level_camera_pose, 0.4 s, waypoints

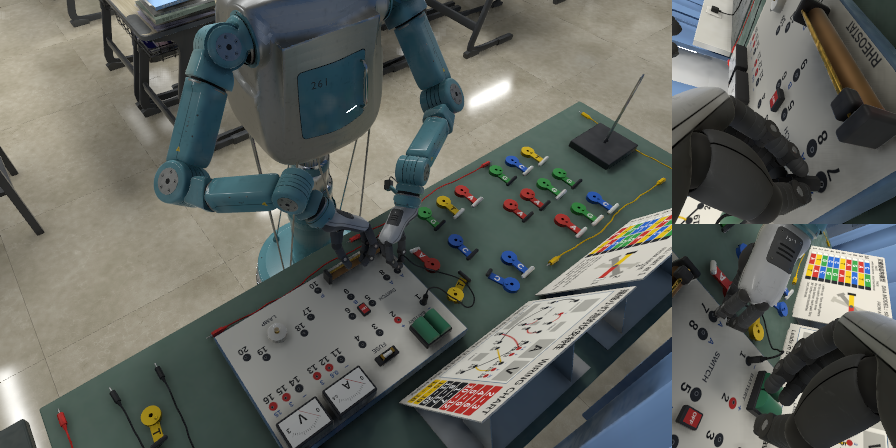R 50 838 599, 16 89 -42, 93 0 36, 18, tips 15 30 124, 23 63 126, 6 63 125. L 163 956 684, 27 91 -32, 63 9 77, 3, tips 16 -36 124, 24 -54 125, 6 -55 125. Base. Camera 1026, 1 77 64, 100 -1 0
R513710400516589458593500536018t500500500i500500500m500500500 L541739421527591468563509577003t500500500i500500500m500500500 B500500500

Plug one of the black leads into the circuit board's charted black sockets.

Rt500500501 L541742421527591469563508577000t503479492i497511496m499509496
